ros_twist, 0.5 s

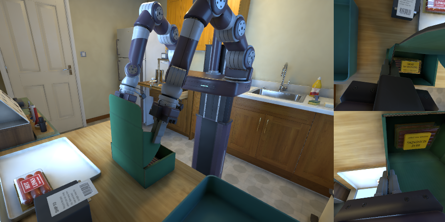R 546 -98 181, 39 5 -92, -12 99 0, 6. L 542 130 184, 38 -4 -93, -9 -100 0, 6. Base. Camera 881 495 469, -69 -64 -34, -69 72 4

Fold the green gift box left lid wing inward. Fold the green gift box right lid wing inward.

right_twist: {linear: {x: -0.045, y: 0.013, z: -0.028}, angular: {x: 0.04, y: -0.45, z: -0.37}}
right_gripper: {position: 0.000}
left_twist: {linear: {x: -0.045, y: -0.014, z: -0.031}, angular: {x: -0.03, y: -0.44, z: 0.37}}
left_gripper: {position: 0.000}
cmd_vel: {linear: {x: 0.000, y: 0.000}, angular: {z: 0.000}}
